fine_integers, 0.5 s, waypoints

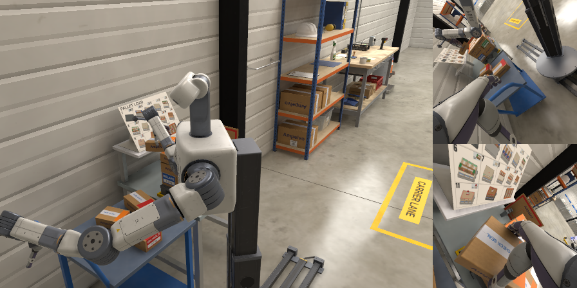R 189 -760 383, -11 6 -99, -35 -94 -2, 96, tips 15 -17 120, 21 110 121, 4 108 125, -12 107 121, -28 104 103. L 607 57 329, 10 -8 -99, 72 70 2, 96, tips 15 28 114, 21 -121 114, 4 -122 115, -13 -122 112, -28 -118 91. Base. Camera 186 1130 1202, -15 -90 -41, -99 17 -1
18913,-75989,38282,-30476,5441,1784,9600,1475,-1658,12046,2078,10951,12140,368,10752,12504,-1238,10720,12128,-2783,10383,10253,60679,5747,32908,11769,27809,-507,9600,1509,2809,11405,2099,-12109,11430,372,-12215,11507,-1293,-12241,11163,-2846,-11832,9112,0,0,0

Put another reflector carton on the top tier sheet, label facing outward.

3788,-77319,38499,-29735,8268,1717,9496,1175,-559,12246,2070,9821,12489,568,9452,12604,-1209,9583,12428,-2787,10386,10267,60681,5800,32900,11772,27811,-503,9600,1471,2735,11440,2091,-12082,11406,378,-12250,11535,-1286,-12200,11210,-2824,-11857,9110,-4,-3,-1
